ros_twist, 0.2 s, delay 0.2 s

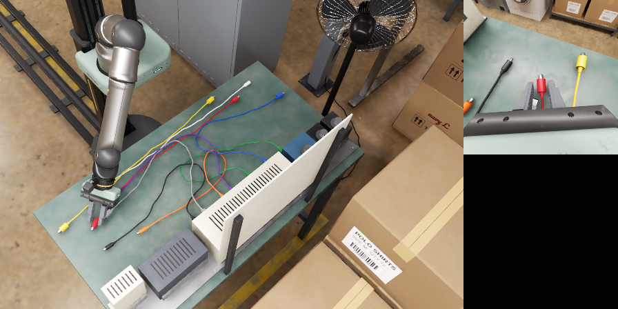R 534 -444 927, 33 -58 -74, -87 -49 0, 26. Camera 1180 -584 2336, -33 39 -86, 68 73 7

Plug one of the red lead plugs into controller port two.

twist: {linear: {x: -0.001, y: -0.001, z: 0.000}, angular: {x: 0.00, y: 0.00, z: 0.00}}
gripper: {position: 0.026}
